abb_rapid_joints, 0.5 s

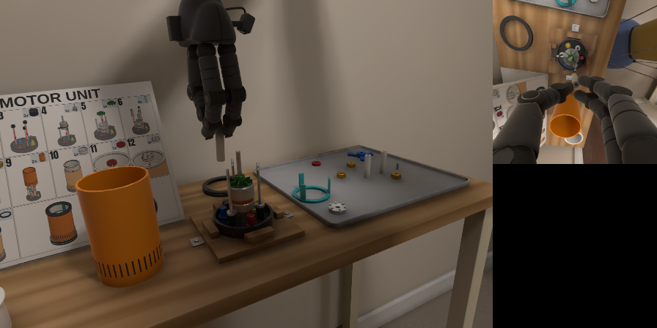R joints 99 20 -112 124 -70 -3 28, 549 -4 208, -1 -1 -100, -96 26 0, 2, tips 0 -13 177, 15 14 179, -15 9 177. Torso joints 900. Base. Camera 163 308 307, 68 -66 -32, -71 -70 -7
MoveAbsJ [99.4,19.8,-112.1,124.5,-70.0,-2.9,27.7], vmax, fine, tool0;
g_MoveTo 2.3;
Set_thumb [0.0,-13.0,176.6];
Set_index [15.2,14.3,179.0];
Set_middle [-15.2,9.2,177.1];
Set_torso [899.9];
Set_base [0.0,0.0,0.0];

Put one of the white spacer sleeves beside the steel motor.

MoveAbsJ [98.0,20.5,-113.1,124.6,-69.6,-4.8,27.0], vmax, fine, tool0;
g_MoveTo 0.0;
Set_thumb [0.0,-10.2,175.7];
Set_index [15.2,9.5,177.5];
Set_middle [-15.2,10.0,177.1];
